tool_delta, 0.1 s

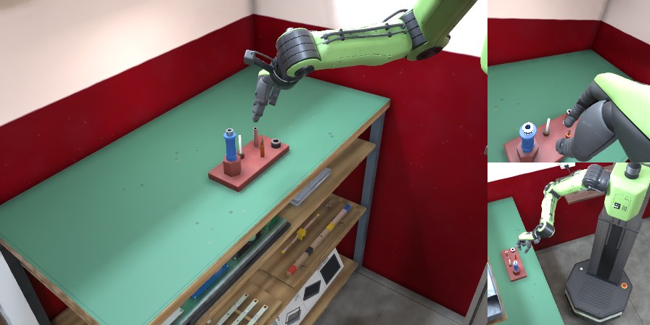R 4 488 878, -34 94 1, 2 0 100, 9, tips 15 30 124, 15 64 125, 6 44 75, -10 40 66. Base. Camera 680, -3 58 81, 100 5 0

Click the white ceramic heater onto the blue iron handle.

R499507507499499497501t500500500i500501500m500500500r500500500 B500500500
